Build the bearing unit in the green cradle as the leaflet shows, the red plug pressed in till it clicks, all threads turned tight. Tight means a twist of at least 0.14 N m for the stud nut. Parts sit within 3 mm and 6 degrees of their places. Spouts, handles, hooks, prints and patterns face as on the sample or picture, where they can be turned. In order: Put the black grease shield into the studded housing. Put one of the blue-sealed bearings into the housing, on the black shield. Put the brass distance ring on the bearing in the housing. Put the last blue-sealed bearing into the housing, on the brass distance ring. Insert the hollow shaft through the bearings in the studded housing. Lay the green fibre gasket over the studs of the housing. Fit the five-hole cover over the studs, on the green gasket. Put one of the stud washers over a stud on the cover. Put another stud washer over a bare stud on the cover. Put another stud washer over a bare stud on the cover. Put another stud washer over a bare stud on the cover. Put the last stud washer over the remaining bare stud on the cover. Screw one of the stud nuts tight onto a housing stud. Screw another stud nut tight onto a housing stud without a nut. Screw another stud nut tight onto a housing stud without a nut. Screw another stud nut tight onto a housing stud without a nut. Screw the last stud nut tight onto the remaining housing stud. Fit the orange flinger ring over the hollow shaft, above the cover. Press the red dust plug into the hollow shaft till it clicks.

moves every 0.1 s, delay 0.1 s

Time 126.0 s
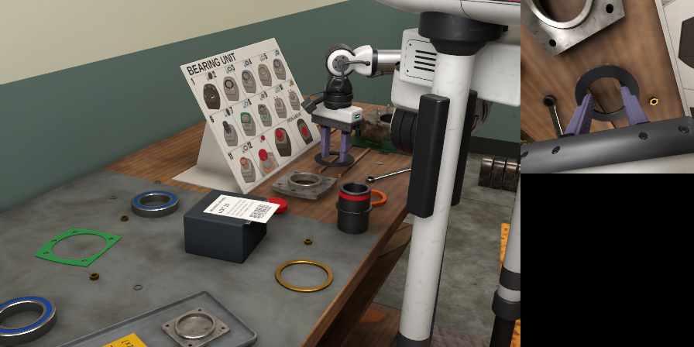C522 R541618570500600501427499569042e630560555

R524474528500518500500
R527476531500520500500
R528478532500521500500
R528480533500521500500
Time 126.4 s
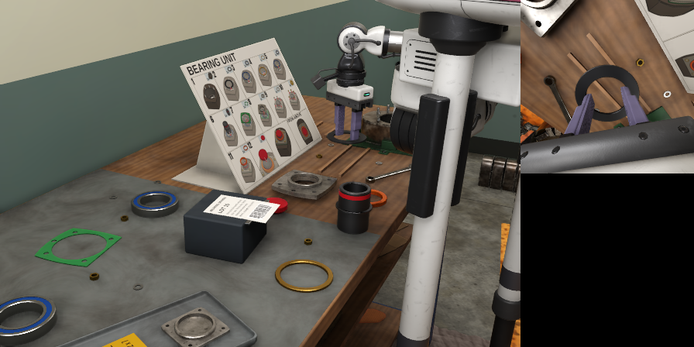C522 R550607581500600501445499583042e634555549

R529482534500521500500
R529484534500520500500
R529486534500520500500
R530489535500520499500
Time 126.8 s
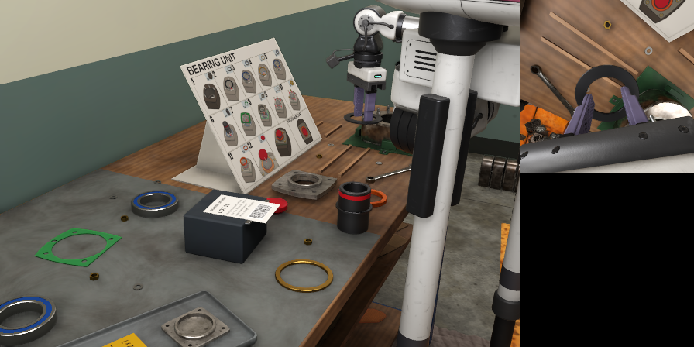C522 R561600594500600501471499596042e637552545

R531490536501521499500
R531492536501521500500
R531493536501521500500
R531496536500520500500
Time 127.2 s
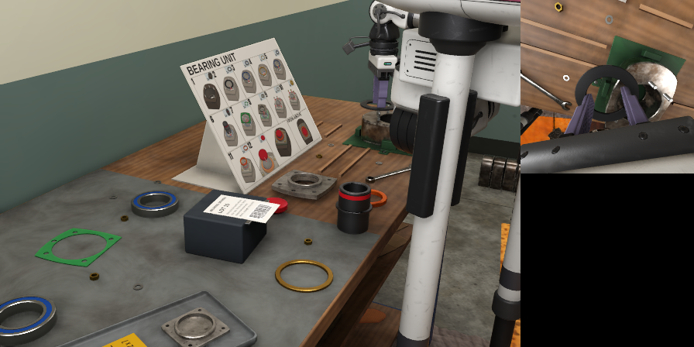C522 R575596610500600501503499600042e636549545

R529498534500518500500
R523499527501514500500
R515499518501510499500
R507499509
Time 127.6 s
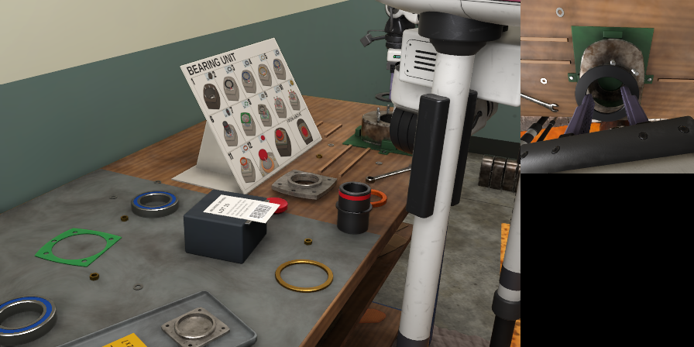C522 R586595622500600500526500596042e634549547

hold
R501500500500500500500
hold
hold
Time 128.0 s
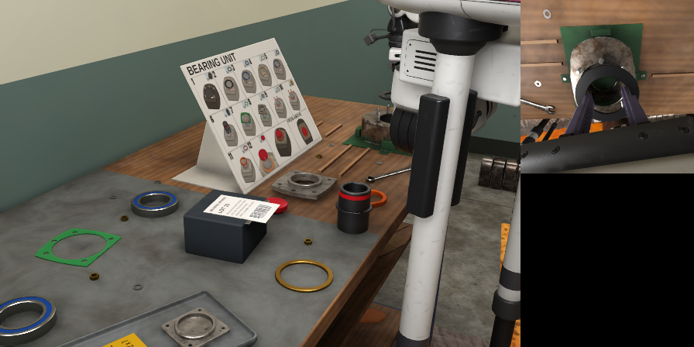C522 R587595624501600501529499596042e634549548

hold
R500500499
R501501497
R502502495
R502502494
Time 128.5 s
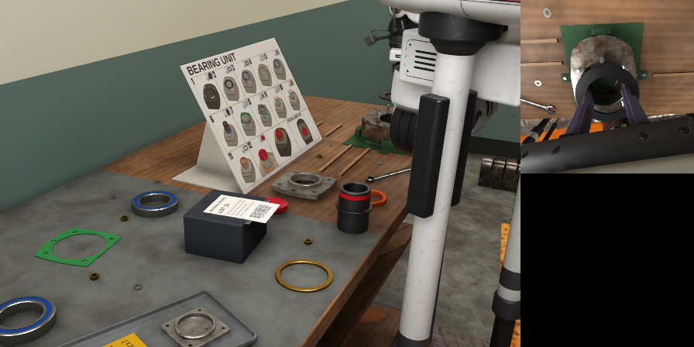C522 R587596623501600501529499596042e634549547

R501502494
R501502495
R501503497
R501504499
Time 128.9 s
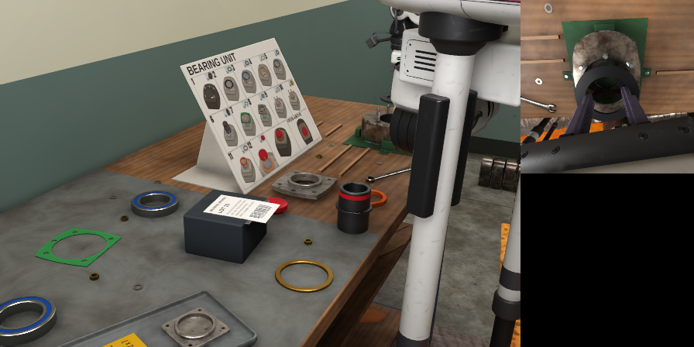C522 R588597621501600501529499596042e636550545

R501506500
R500506500
R500506500
R500505500
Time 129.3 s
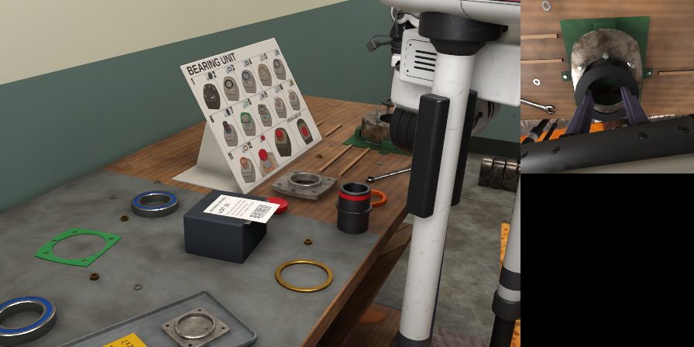C522 R588599621501600501529499596042e637551545

R500506500
R500506500
R500506500
R500505500
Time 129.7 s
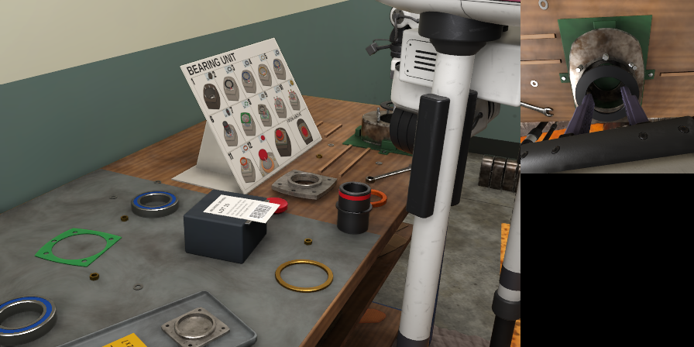C522 R588601621501600500529499596042e637552545

R500505500
R500506500
R500506500
R500506499
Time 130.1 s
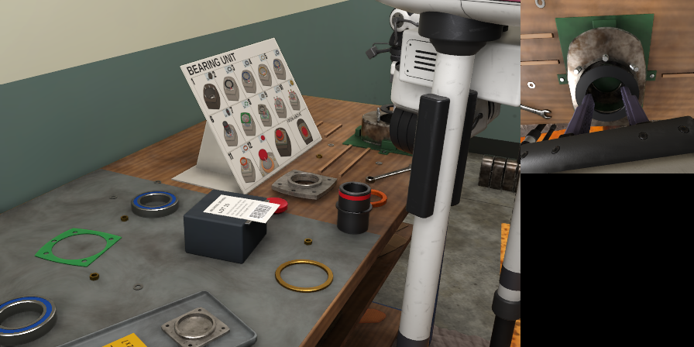C522 R588604621501600501529499596042e637553545

R500506499
R500506500
R501505501
R500505500
